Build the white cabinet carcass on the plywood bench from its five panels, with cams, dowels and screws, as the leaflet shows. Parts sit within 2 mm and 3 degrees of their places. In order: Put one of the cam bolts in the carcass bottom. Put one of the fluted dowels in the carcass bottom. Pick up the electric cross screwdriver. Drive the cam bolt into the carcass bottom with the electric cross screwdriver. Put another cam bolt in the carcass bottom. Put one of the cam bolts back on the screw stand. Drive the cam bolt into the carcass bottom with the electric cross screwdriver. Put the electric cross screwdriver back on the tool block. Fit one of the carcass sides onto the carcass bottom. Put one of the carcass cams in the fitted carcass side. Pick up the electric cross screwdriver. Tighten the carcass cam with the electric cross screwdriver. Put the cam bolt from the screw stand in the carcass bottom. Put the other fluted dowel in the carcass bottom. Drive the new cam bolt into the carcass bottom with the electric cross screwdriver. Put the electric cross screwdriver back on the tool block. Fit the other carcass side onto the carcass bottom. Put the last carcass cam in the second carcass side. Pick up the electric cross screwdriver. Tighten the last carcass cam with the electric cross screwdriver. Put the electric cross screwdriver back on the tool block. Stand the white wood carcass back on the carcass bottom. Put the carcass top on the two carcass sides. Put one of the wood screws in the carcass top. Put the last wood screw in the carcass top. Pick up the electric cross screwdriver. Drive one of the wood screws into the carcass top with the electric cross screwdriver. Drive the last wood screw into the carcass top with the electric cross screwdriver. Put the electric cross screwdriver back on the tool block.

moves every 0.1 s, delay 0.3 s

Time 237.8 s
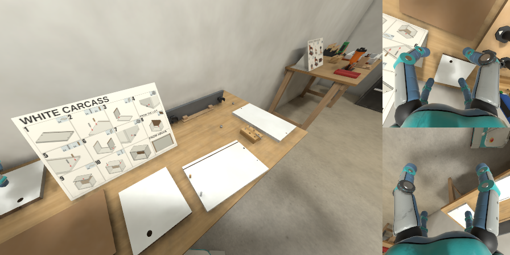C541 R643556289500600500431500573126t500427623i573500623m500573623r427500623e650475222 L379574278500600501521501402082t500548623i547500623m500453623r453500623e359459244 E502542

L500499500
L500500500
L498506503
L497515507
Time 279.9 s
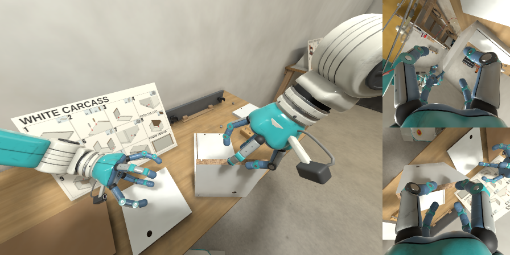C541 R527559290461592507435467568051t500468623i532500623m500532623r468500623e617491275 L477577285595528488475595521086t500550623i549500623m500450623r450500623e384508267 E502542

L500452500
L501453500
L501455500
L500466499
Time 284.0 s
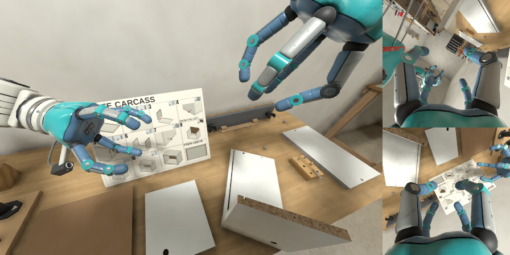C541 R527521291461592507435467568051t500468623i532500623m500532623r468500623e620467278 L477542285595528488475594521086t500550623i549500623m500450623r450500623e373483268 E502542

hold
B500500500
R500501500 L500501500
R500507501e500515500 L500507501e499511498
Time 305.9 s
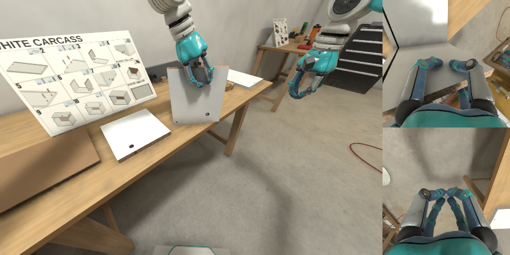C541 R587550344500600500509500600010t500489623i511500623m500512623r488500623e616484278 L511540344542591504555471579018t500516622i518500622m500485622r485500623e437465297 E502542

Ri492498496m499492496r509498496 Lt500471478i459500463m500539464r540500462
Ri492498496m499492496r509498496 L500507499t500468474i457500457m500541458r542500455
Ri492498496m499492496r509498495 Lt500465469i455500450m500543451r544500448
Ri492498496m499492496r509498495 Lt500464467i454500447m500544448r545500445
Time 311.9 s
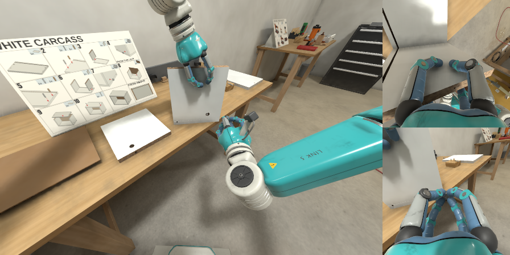C541 R528566326500507600561579494010t500489623i511500623m500512623r488500623e585517277 L511540345542591504555471579018t500516622i518500622m500484622r485500623e438465298 E502542

Ri492498496m498492497r509498496 Lt501465470m501544448
Ri492498496m498492496r509498496 Lt501465470m501544448
Ri492498496m498492496r508498496 Lt501465470m501544448
Ri492498496m498492496r509498496 Lt501465470m501544448
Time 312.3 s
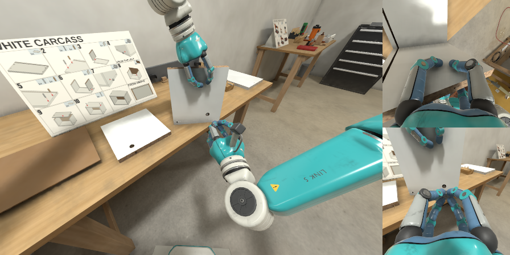C541 R520564319488500599570570509010t500489623i511500623m500512623r488500623e583519276 L511540345542591504555471579018t500516622i518500622m500484622r485500623e438465298 E502542

R500502503i492498496m498492496r509498495 Lt501465470m501544448
R500506506i492498496m498492496r509498495 Lt501465470m501544448
R500510508499500500500i492498496m498492496r509498495 Lt501465470m501544448
R499513510i492498496m498492496r508498496 Lt501465470m501544448
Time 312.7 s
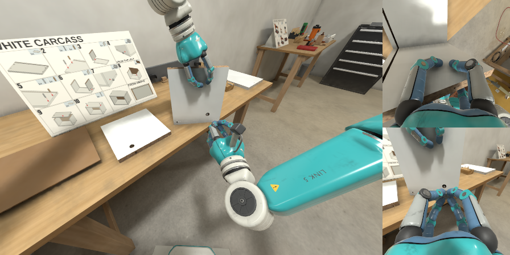C541 R520564320488500599570571509010t500489623i511500623m500512623r488500623e583519276 L511540345542591504555471579018t500516622i518500622m500484622r485500623e438465298 E502542

R499511509i492498496m498492496r508498496 Lt501465470m501544448
R500506506i492498496m498492496r508498496 Lt501465470m501544448
R500502503i492498496m498492496r509498496 Lt501465470m501544448
Ri492498496m498492496r509498496 Lt501465470m501544448
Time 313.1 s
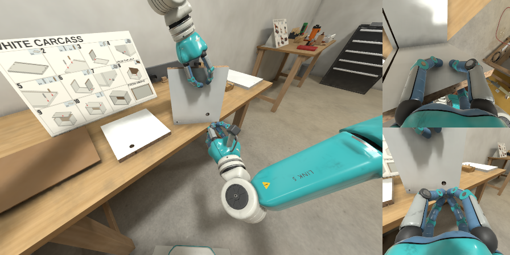C541 R520569323488500599570571508010t500489623i511500623m500512623r488500623e581520275 L511540345542591504555471579018t500516622i518500622m500484622r485500623e438465298 E502542

Ri492498496m498492496r509498496 Lt501465470m501544448
Ri492498496m498492497r509498496 Lt501465470m502544448r544500444
Ri492498496m498492497r509498496 Lt501465470m502544448
Ri492498496m498492496r509498496 Lt501465470m502544448
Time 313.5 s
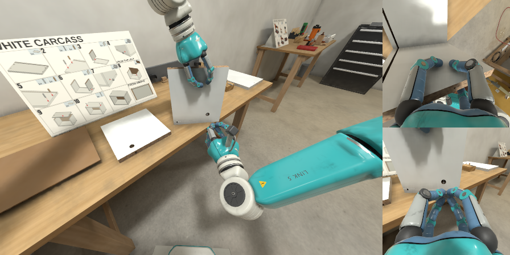C541 R520570324488500599570571508010t500489623i511500623m500512623r488500623e580521274 L511540345542591504555471579018t500516622i518500622m500484622r485500623e438465298 E502542

Ri492498496m498492496r509498496 Lt501465470m502544448
R498500504i492498496m498492496r509498496 Lt501465470m502544448
R497501508i492498496m498492496r509498495 Lt501465470m502544448
R495502512i492498496m498492496r509498495 Lt501465470m502544448
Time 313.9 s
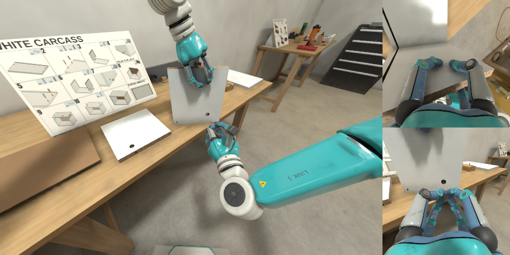C541 R520570324488500599570571508010t500489623i511500623m500512623r488500623e580521274 L511540345542591504555471579018t500516622i518500622m500484622r485500623e438465298 E502542

R494502514i492498496m498492496r509498496 Lt501465470m502544448
R495501514i492498496m498492496r508498496 Lt501465470m502544448
R497500512i492498496m498492496r508498496 Lt501465470m502544448
R499500509i492498496m498492496r509498495 Lt501465470m502544448
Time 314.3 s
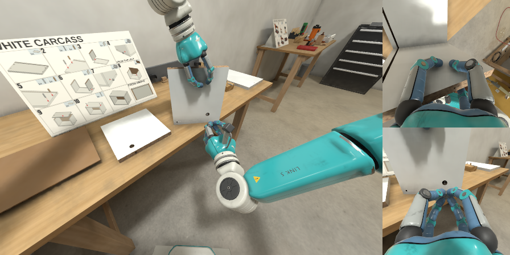C541 R518571328488500599570571508010t500489623i511500623m500512623r488500623e578521274 L511540345542591504555471579018t500516622i518500622m500484622r485500623e438465298 E502542

R500500506i493498496m498492496r509498495 Lt501465470m502544448
Ri492498496m498492496r508498496 Lm502544448
Ri492498496m498492496r508498496 Lt501465470i454500446m502544448
R499499500i492498496m498492496r508498496 Lt501465470m502544448
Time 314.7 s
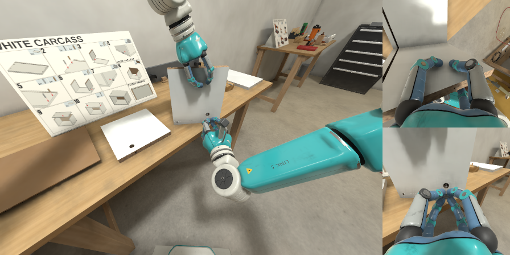C541 R517572333488500599570571508010t500489623i511500623m500512623r488500623e575521275 L511540345542591504555471579018t500516622i518500622m500484622r485500623e438465298 E502542

Ri492498496m498492496r508498496 Lm502544448
R500499500i492498496m498492496r509498496 Lm502544448
Ri492498496m498492496r509498496 Li454500447m502544448
R500499502i492498496m498492496r509498496 Lm502544448
R500499507i492498496m498492496r509498496 Lm502544448
R499499511i492498496m498492496r509498496 Lt501465471m502544448
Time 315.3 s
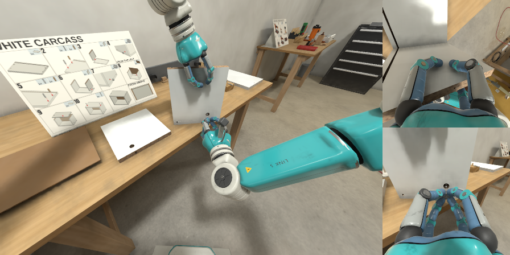C541 R517572333488500599570571508010t500489623i511500623m500512623r488500623e575521275 L511540345542591504555471579018t500516622i518500622m500484622r485500623e438465298 E502542

R499499512i492498496m498492496r509498496 Lt501465471m502544448
R499499511i492498496m498492496r509498496 Lt501465471m502544448
R500499509i492498496m498492496r509498496 Lt501465471m502544448
R499499506i492498496m498492496r509498496 Lt501465471m502544448
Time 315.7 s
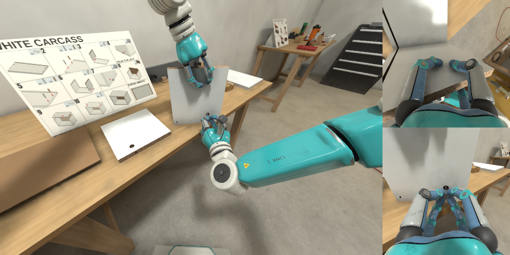C541 R516572337488500599570571508010t500489623i511500623m500512623r488500623e574521275 L511540345542591504555471579018t500516622i518500622m500484622r485500623e438465298 E502542

Ri493498496m498492496r509498496 Lt501465471m502544448
Ri493498496m498492496r509498495 Lt501465471m502544448
Ri493498496m498492496r509498495 Lt501465471m502544448
Ri492498497m498492496r509498496 Lt501465471m502544448
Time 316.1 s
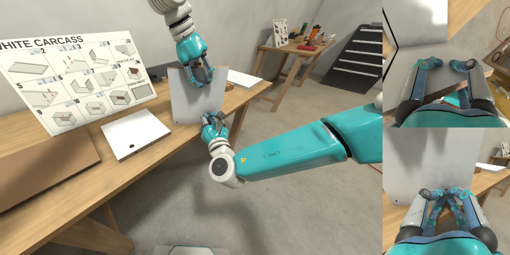C541 R516572340488500599570571508010t500489623i511500623m500512623r488500623e573520276 L511540345542591504555471579018t500516622i518500622m500484622r485500623e438465298 E502542

R501499501i492498497m498492496r508498496 Lt501465471m502544448
R501499502i492498496m498492496r508498496 Lt501465471m502544448
R500499503i492498496m498492496r509498496 Lt501465471m502544448
R499499503i492498496m498492496r509498496 Lt501465471m502544448
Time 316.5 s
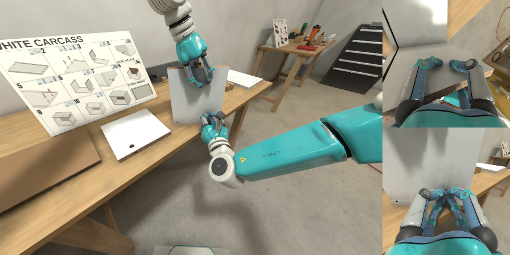C541 R516572340488500599570571508010t500489623i511500623m500512623r488500623e573520276 L511540345542591504555471579018t500516622i518500622m500484622r485500623e438465298 E502542

Ri493498496m498492496r508498496 Lt501465471m502544448
R500499501i493498496m498492496r509498496 Lt501465471m502544448
Ri493498496m498492496r509498495 Lt501465471m502544448
Ri493498496m498492496r509498495 Lt501465471m502544448
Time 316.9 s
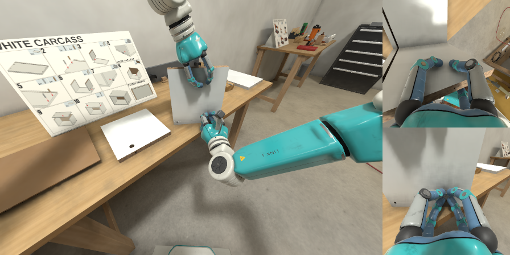C541 R516572341488500599570571508010t500489623i511500623m500512623r488500623e572520276 L511540345542591504555471579018t500516622i518500622m500484622r485500623e438465298 E502542

Ri493498497m498492496r509498496 Lt501465471i454500446m502544448
Ri492498497m498492496r508498496 Lt501465471m502544448
R500500501i492498497m498492496r508498496 Lt501465471m502544448
Ri492497496m498492496r509498496 Lt501465471m502544448
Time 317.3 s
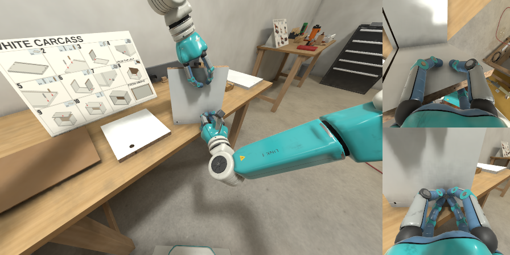C541 R516571341488500599570571508010t500489623i511500623m500512623r488500623e572520276 L511540345542591504555471579018t500516622i518500622m500484622r485500623e438465298 E502542

R500500501t500505497i492497496m498492496r509498496 Lt501465471m502544448
Ri492497496m498492496r509497496 Lt501465471m502544448
Ri493497496m498492496r509497496 Lt501466471m502544448
Ri492497496m498493496r508497496 Lt501466471m502544448
R500499501i492497496m498493496r508497496 Lt501466471m502544448
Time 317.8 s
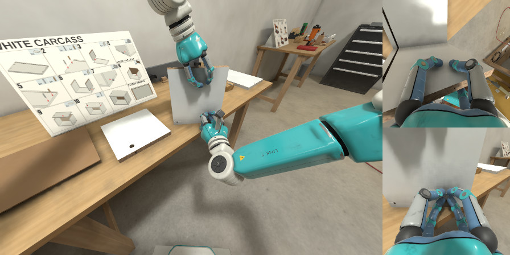C541 R516572341488500599570571508010t500488622i511500623m500512623r488500623e572520276 L511540345542591504555471578018t500516622i518500622m500484622r485500623e438465298 E502542

R500499502i492497496m498493496r509497495 Lt501466471m502544448
Rt500506497i492497496m498493496r508497496 Lt501466471m502544448
Ri492497496m499493496r508497496 Lt501466471m502544448
Ri492497496m499493496r508497496 Lt501466471m502544448
Ri492497497m499493497r508497497 Lt501466471m502544448
Ri492497496m499493497r508497496 Lt501466471m502544448
Ri492497496m499493497r508497496 Lt501466471m502544448
R500500502i492497497m499492497r509497496 Lt501466471m502544448
Ri492497497m499492497r508497496 Lt501466471m502544448
Ri492497496m499493496r508497496 Lt501466471m502544448
Ri492497496m499493496r509497496 Lt501466471m502544448
Ri492497496m499493496r509497496 Lt501466471m502544448
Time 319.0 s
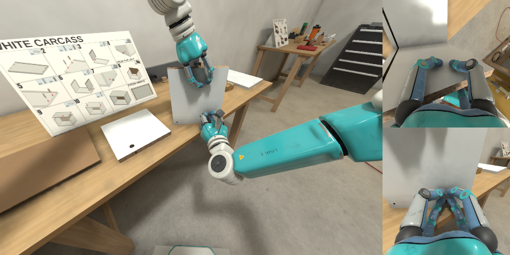C541 R516572342488500599570571509010t500489622i511500623m500512623r488500623e572520276 L511540345542591505555471578018t500516622i518500622m500485622r485500623e438465298 E502542

Rt500505498i492497496m499493497r508497496 Lt501466471m502544447
Rt500503499i496498498m499496498r505498498 Lt501466471m502544447
R500499501t500501500i499500500m500499500r501500500 Lt501466471m502544447
R501499500t500499500i501500500m500501500r499500500 Lt501466471m502544447
Rt500497500i503500500m500503500r497500500 Lt501466472m502544448
Lt501466472m502544448
Lt501466472m502544448
Rr498500500 Lt501466472m502544448
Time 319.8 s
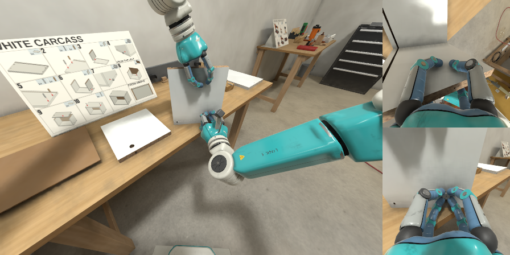C541 R516571342488500599570571508013t500487623i512500623m500514623r486500623e572520276 L511540345542591504555471579018t500516622i518500622m500484622r485500623e438465298 E502542

Rr499500500 Lt501466472m502544448
Lt501466472m502544448
R500499498 Lt501466472m502544448
R501499492 Lt501466472m502544448
R501499490i502500500 Lt501466472m502544448
R501499494t500499500 Lt501466472m502544448
Rm500501500 Lt501466472m502544448
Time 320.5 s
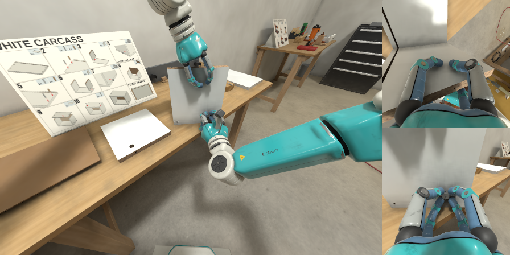C541 R516571341488500599570571508017t500485623i514500623m500515623r484500623e572520276 L511540345542591504555471579018t500516622i518500622m500484622r485500623e438465298 E502542

Rt500499500 Lt501466472m502544448
Lt501466472m502544448
Rt500505500i495500500m500495500r505500500 Lt501466472m502544448
Rm500495500 Lt501466472m502544448
Ri494500500m500495500r505500500 Lt501466472m502544448
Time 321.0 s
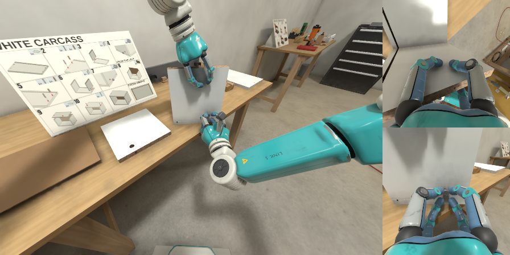C541 R516571339488500599570571508019t500484623i516500623m500516623r484500623e574520276 L511540345542591504555471578018t500516622i518500622m500484622r485500623e438465298 E502542

Rt500505500i494500500m500495500r506500500 Lt501466472m502544448
Rt500504500i494500500m500495500r506500500 Lt501466472m502544448
Rt500505500i494500500m500495500r506500500 Lt501466472m502544448
Rt500505500i494500499m500494499r506500499 Lt501466472m502544448
Ri496500499m500495499r504500499 Lt501466472m502544448
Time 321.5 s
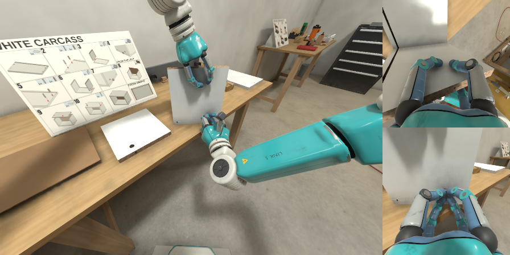C541 R516571339488500599570571508008t500490623i510500624m500511623r490500624e574520275 L511540345542591504555471578018t500516622i518500622m500484622r485500623e438465298 E502542

Rt500505497i491500495m500492496r509500495 Lt501466472m502544448
Rt500506497i490500495m500491496r510500495 Lt501466472m502544448
Lt501466472m502544448
Lt501466472m502544448
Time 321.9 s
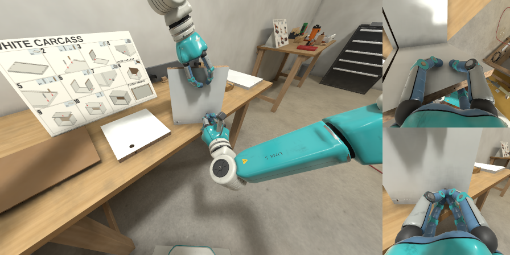C541 R516571339488500599570571508001t500493624i507500624m500507624r493500624e574520276 L511540345542591504555471578018t500516622i518500622m500484622r485500623e438465298 E502542

Lt501466472m502544448
R500500502 Lt501466472m502544448
R499500505 Lt501466472m502544448
R499499506r509500496 Lt501466472m502544448
R499499507500500501500t500505497m500493496r508500496 Lt501466472m502544447
R499499507 Lt501466472m502544447
R499499506i491500496 Lt501466472m502544447
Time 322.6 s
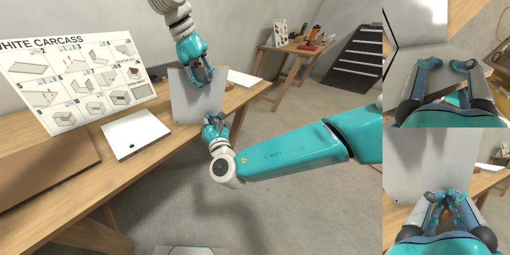C541 R516572340488500599570571508001t500493624i507500625m500507624r493500624e573520275 L511540345542591504555471578018t500516622i518500622m500484622r485500623e438465298 E502542

R500498505 Lt501466473i454500445m502544448
R500498505t500505497 Lt501466472i454500444m502544447
Ri491500495r507500496 Lt501466472i454500446m502544448
Lt501466472m503544448
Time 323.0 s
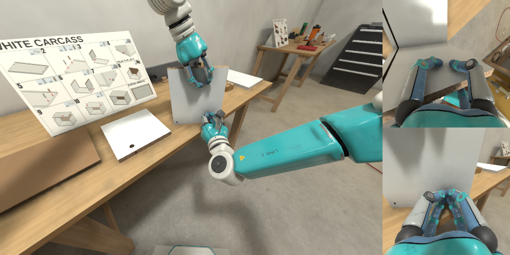C541 R516572342488500599570571508001t500493624i507500625m500507624r494500624e572520276 L511540345542591505554471579018t500516622i518500622m500485622r485500623e438466298 E502542

Rm500493496 Lt501466472m503544448
R500498501t500504497 Lt501466472m503544448
R501497495 Lt501466472m503544448
R501496488e504498502 Lt501466473m503544448
R502497482i492500496 Lt501466473m503544448
R503497481r507500497 Lt501466473m503544448
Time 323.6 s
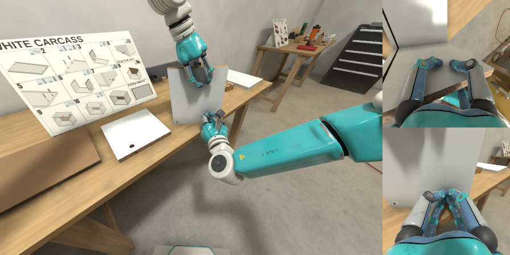C541 R516572342488500599570571508001t500493624i507500625m500507624r493500624e572520276 L511540345542591505554471579018t500516622i518500622m500485622r485500623e438465298 E502542

R503497482 Lt501466472m503544448
R501497487m500494497 Lt501466473m503544448
Rm500494496r507500496 Lt501466472m503544448r543500445
Ri493500496 Lt501466473m503544448
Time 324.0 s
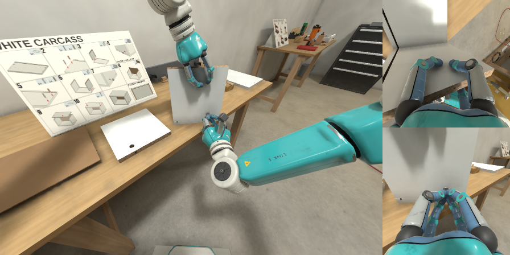C541 R517570335488500599570571508002t500493623i507500624m500507624r493500624e575520276 L511540345542591505554471579018t500516622i518500622m500485622r485500623e438465298 E502542

Lt501466472m503544448
Lt501466472m503544448
Rt500504498m500494497 L500505498t501466472m503544448
Rr506500497 L500501498t501466473m503544448
L500498498t501466472i454500445m503544447
Lt501466472i454500443m503544447
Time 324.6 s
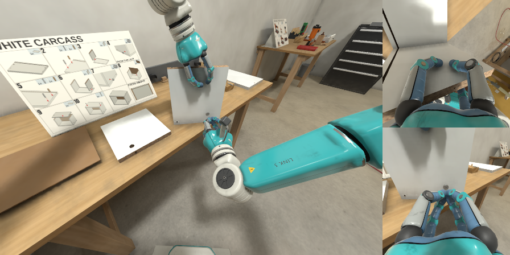C541 R517570332488500599570571508002t500493623i507500624m500508623r493500624e576520276 L511540345542591505554471579018t500516622i518500622m500485622r485500623e438465298 E502542

Lt501466472i454500442m503544447
Lt501466472m503544447
L500498498t501466472i454500444m503544447
Lt501466472i454500442m503544447
Rt500503498 Lt501466472i454500444m503544447
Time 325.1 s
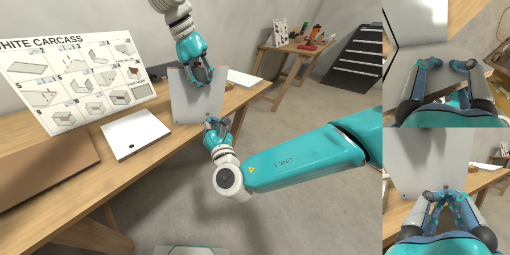C541 R517570332488500599570571508002t500492623i507500624m500508623r493500624e576520275 L511540345542591504555471579018t500516622i518500622m500485622r485500623e438465297 E502542

Lt501479487i466500474m502532475r533500474
Lt500498499i496500498m500504498r504500498
Lt500501500i501500500m500499500r499500500
Lt500502500i503500500m500497500r497500500
Lt500503500i503500500m500497500r497500500
Lt500507500i507500500m500492500r491500500
Lt500513500i513500500m500485500r484500500
Rm500495497 Lt500513500i512500500m500487500r487500500
